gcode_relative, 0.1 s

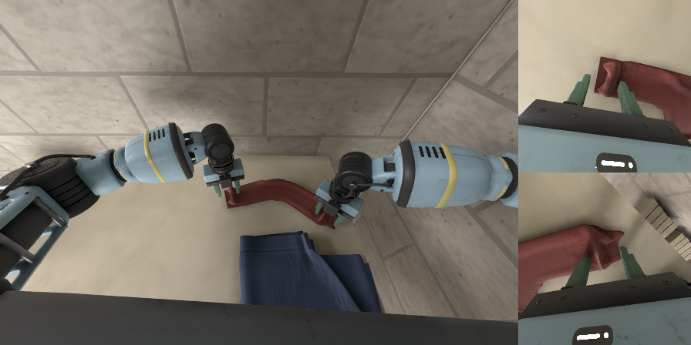R 455 -198 19, -1 0 -100, -61 -79 1, 53. L 518 124 41, 0 0 -100, 32 -95 0, 50. Base. Head 3 49. Camera 188 4 519, 66 3 -75, 5 -100 0

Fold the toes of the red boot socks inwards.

T1 G91 G1 X0.0 Y0.0 Z-1.5
